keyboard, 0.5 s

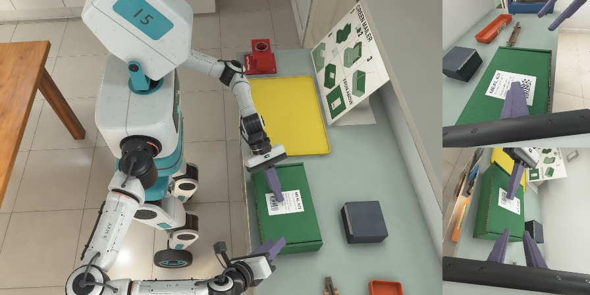R 116 1007 300, 58 55 60, 72 -69 -6, 32. L 149 1079 473, 33 66 -68, -90 0 -43, 0. Base. Camera 1179, -3 85 53, 100 4 0

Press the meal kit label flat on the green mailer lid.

R> d33 r24 s47 i10 e7 j25 z18 L> d28 r32 w25 i1 l1 z13
